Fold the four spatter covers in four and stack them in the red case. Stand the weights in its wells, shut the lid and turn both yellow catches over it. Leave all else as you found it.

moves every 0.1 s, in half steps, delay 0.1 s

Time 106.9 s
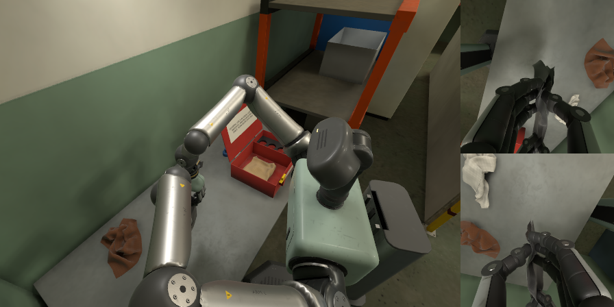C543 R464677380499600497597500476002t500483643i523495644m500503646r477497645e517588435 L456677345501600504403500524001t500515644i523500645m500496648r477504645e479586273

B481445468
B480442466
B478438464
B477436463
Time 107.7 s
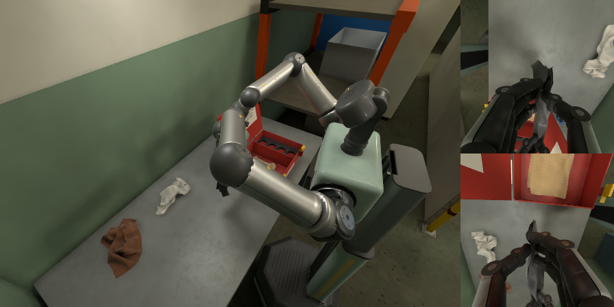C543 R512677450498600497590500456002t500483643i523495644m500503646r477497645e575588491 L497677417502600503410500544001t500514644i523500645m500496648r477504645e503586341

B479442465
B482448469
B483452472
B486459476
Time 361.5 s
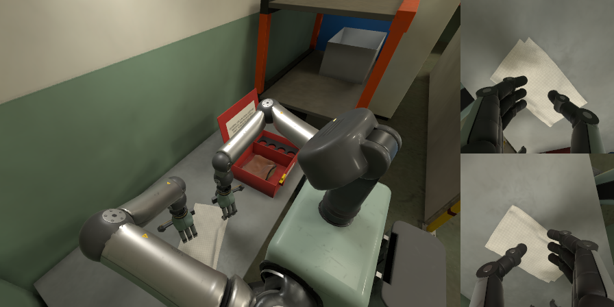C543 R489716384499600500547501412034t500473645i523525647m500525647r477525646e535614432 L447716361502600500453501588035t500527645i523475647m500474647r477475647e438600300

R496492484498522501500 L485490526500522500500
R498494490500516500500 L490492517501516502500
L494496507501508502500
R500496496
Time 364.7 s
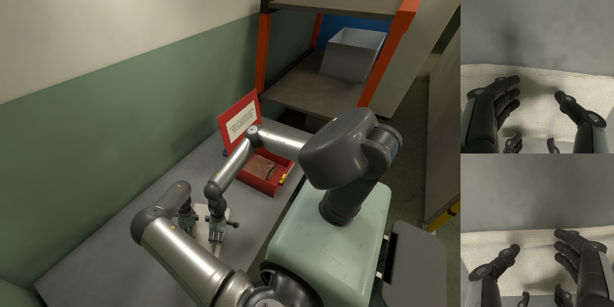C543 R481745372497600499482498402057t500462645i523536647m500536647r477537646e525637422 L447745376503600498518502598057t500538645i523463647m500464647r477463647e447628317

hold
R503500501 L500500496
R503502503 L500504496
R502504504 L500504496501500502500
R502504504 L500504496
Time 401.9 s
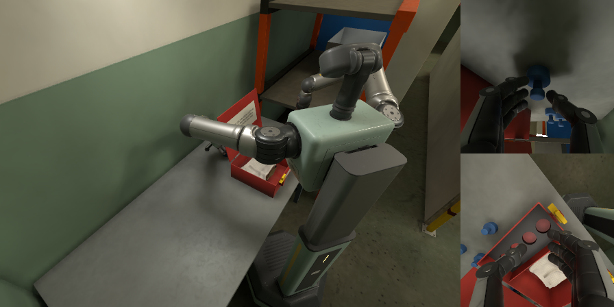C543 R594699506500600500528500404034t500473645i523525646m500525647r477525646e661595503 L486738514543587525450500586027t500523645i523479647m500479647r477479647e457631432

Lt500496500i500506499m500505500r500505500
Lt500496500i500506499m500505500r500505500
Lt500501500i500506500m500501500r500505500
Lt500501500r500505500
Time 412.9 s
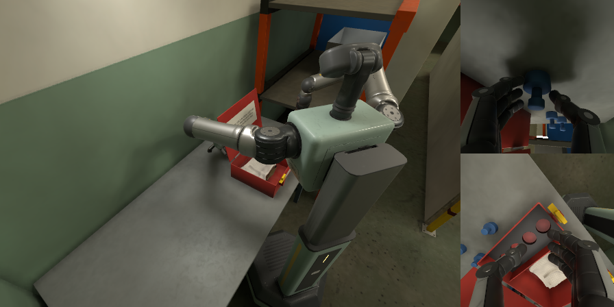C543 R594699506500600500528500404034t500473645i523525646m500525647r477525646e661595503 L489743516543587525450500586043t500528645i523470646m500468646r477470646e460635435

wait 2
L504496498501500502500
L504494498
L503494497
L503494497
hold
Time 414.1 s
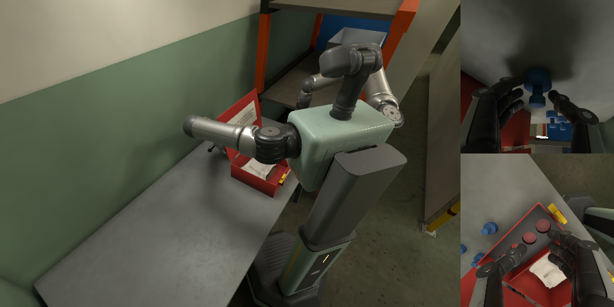C543 R594699506500600500528500404034t500473645i523525646m500525647r477525646e661595503 L490742516543587525450500586035t500523645i523470646m500471647r477470646e459634434

Lt500485496m500510498
Lt500487496m500510497
L501496497t500488497m500510497
Lt500489497m500509497
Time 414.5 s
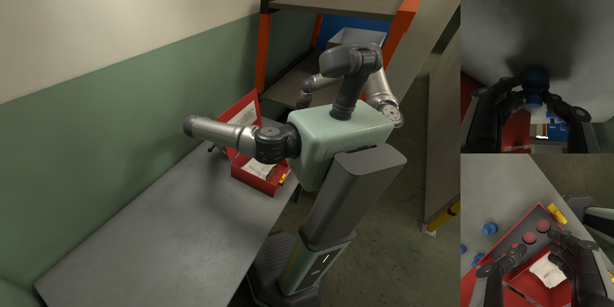C543 R594699506500600500528500404034t500473645i523525646m500525647r477525646e661595503 L489742516543587525450500586014t500512643i523469646m500480644r477470646e459634435

Lt500489497m500509497
Lt500489497
Lt500488497
Lm500511496
Lt500490496i500503500
hold
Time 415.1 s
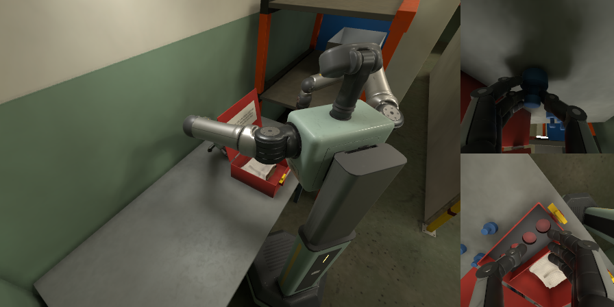C543 R594699506500600500528500404034t500473645i523525646m500525647r477525646e661595503 L489742516543587525450500586013t500509644i523468647m500478645r477470646e459634434

hold
L501496497
L501492497502500499500
L501490497
L501488497
L503488497
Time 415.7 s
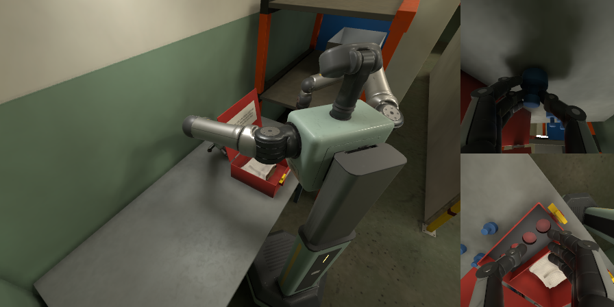C543 R594699506500600500528500404034t500473645i523525646m500525647r477525646e661595503 L489741516543587526450499586013t500509644i523468647m500478645r477470646e458633434

L503488497
L501488497
L499488498
L501490497
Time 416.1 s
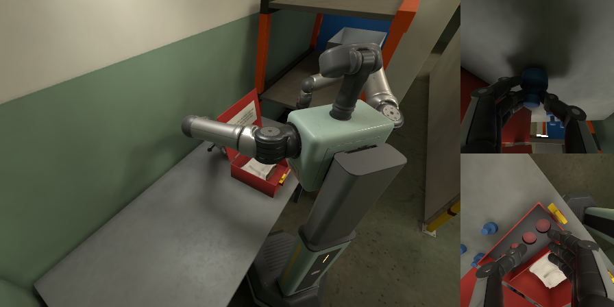C543 R594699506500600500528500404034t500473645i523525646m500525647r477525646e661595503 L489740515543586526450499586013t500509644i523468647m500478645r477470646e458633433

hold
hold
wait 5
L496488495
L490482491
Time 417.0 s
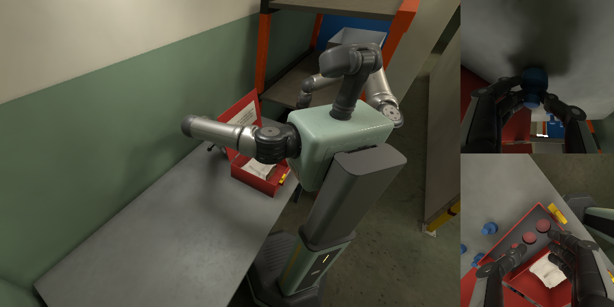C543 R594699506500600500528500404034t500473645i523525646m500525647r477525646e661595503 L489739515543586526450499586013t500509644i523468647m500478645r477470646e458632432

L483476486
L481474482497500499500
L478470479
L475470478
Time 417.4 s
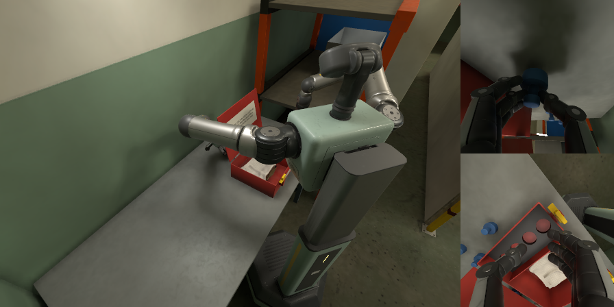C543 R594699506500600500528500404034t500473645i523525646m500525647r477525646e661595503 L485735513544586525450500586013t500509644i523468647m500478645r477470646e455629429

L475470478
L475472476
L476470475
L477472471
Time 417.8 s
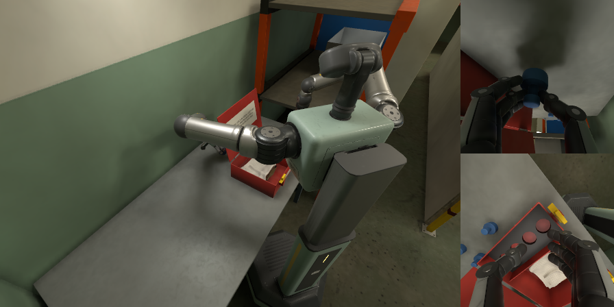C543 R594699506500600500528500404034t500473645i523525646m500525647r477525646e661595503 L479729508543586525449500586013t500509644i523468647m500478645r477470646e452626423

L477472471
L477474471
L477476473
L475474472
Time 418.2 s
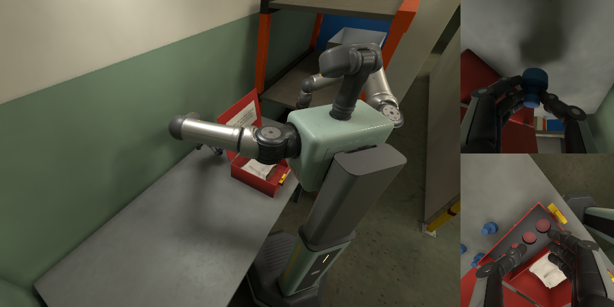C543 R594699506500600500528500404034t500473645i523525646m500525647r477525646e661595503 L473725502544586525449500586013t500509644i523468647m500478645r477470646e449623416

L477474471
L477474471
L479474470e493484479
Re496502502 L480474469e494484476
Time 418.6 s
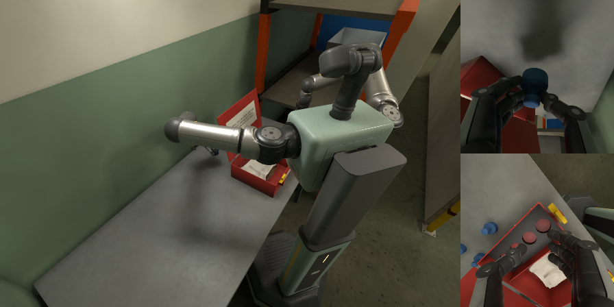C543 R594699506500600500528500404034t500473645i523525646m500525647r477525646e661596503 L468720496544586525449501586013t500509644i523468647m500478645r477470646e447620409

L480472469e494486476
L482474468
L484474468
L488474466501498502500
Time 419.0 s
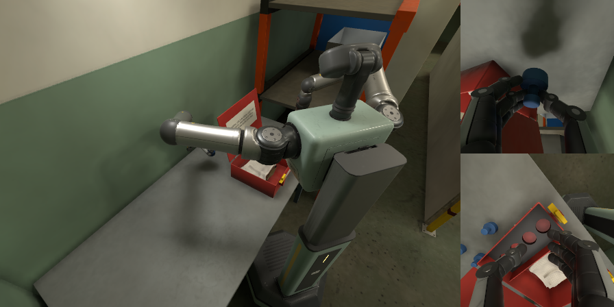C543 R594699506500600500528500404034t500473645i523525646m500525647r477525646e661596503 L463715489544586525449501586013t500509644i523468647m500478645r477470646e445618402

L493474464500496500500
L496474465500496500500
L498472464500496500500
L501472462500496500500
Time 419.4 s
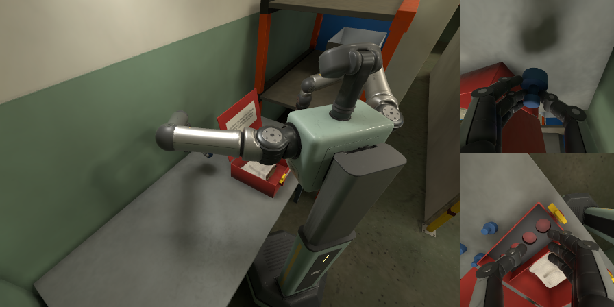C543 R594699506500600500528500404034t500473645i523525646m500525647r477525646e661596503 L461711482543586527447500585013t500509644i523468647m500478645r477470646e444617392

L501474462500496500500
L501474461498494501500
L502474460
L503474462500496500500
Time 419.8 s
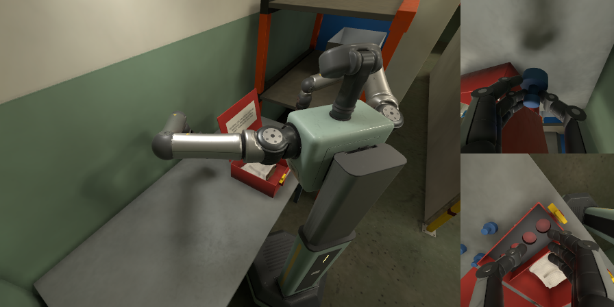C543 R594699506500600500528500404034t500473645i523525646m500525647r477525646e661596503 L461706474541587528444500583013t500509644i523468647m500478645r477470646e444618382

L502474464500496500500
L503476466500496500500
L503480472500496500500
L502486480
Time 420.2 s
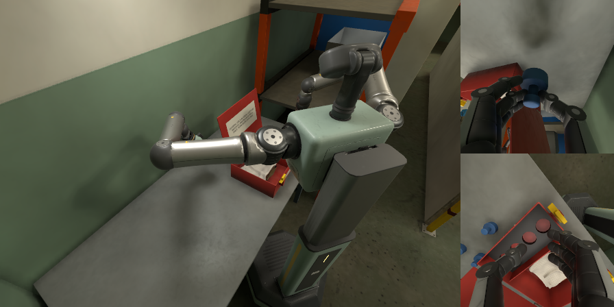C543 R594699506500600500528500404034t500473645i523525646m500525647r477525646e661596503 L461701467540586530441500581013t500509644i523468647m500478645r477470646e445620373

L502490488
L503494497
hold
hold
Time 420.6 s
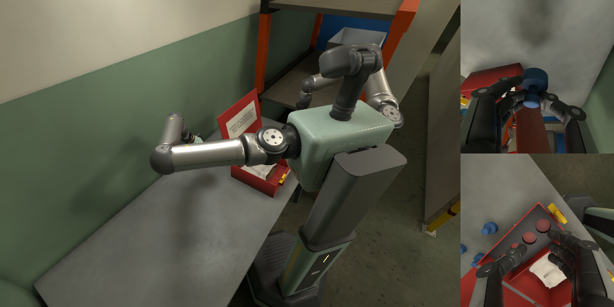C543 R594699506500600500528500404034t500473645i523525646m500525647r477525646e661596503 L461700465540587530441500581013t500509644i523468647m500478645r477470646e445620372

hold
B501496506
B502489518
B504481531
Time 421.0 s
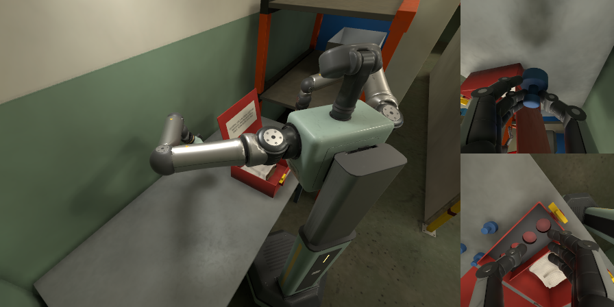C543 R593699507500600500530500405034t500473645i523525646m500525647r477525646e660596506 L461701462540586531439500579013t500509644i523468647m500478645r477470646e448620369

B506474542
B507467552
B508461561
B510457568
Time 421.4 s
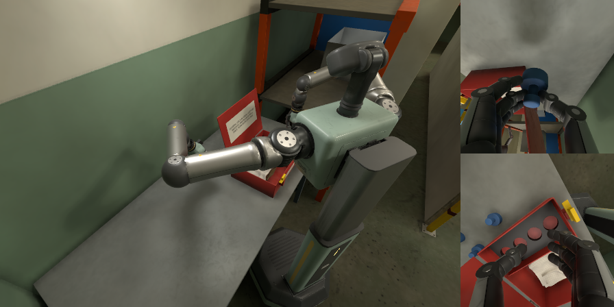C543 R587699513500600500544500410034t500473645i523525646m500525647r477525646e654596522 L463700449535587536427500569013t500509644i523468647m500478645r477470646e464620354

B511456572
B512454575
B512454576
B511455573
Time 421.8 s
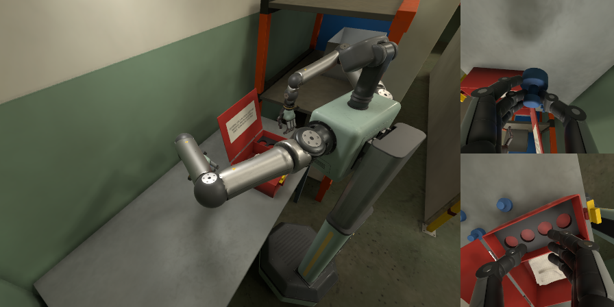C543 R576699520500600500563500423034t500473645i523525646m500525647r477525646e639596543 L470700430526587543414500551013t500509644i523468647m500478645r477470646e492620338

B510457570
B509461564
B508466556
B506472545
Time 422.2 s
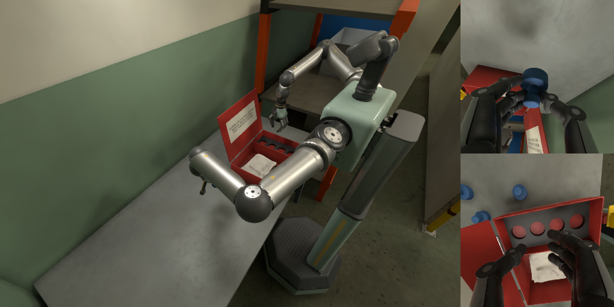C543 R566699524500600500577500436034t500473645i523525646m500525647r477525646e623596559 L480700415517587547406500533013t500509644i523468647m500478645r477470646e519620328

B505478535
B503486523
hold
hold
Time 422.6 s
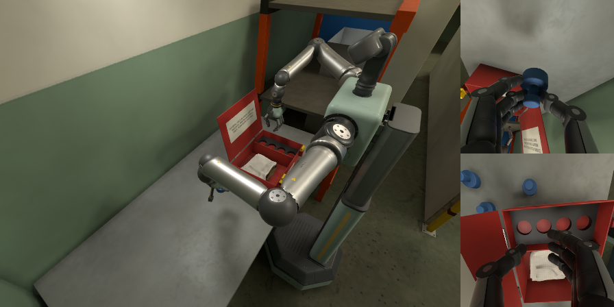C543 R562699525500600500582500442034t500473645i523525646m500525647r477525646e616596564 L484700410513587548403500526013t500509644i523468647m500478645r477470646e529621326

hold
hold
hold
hold
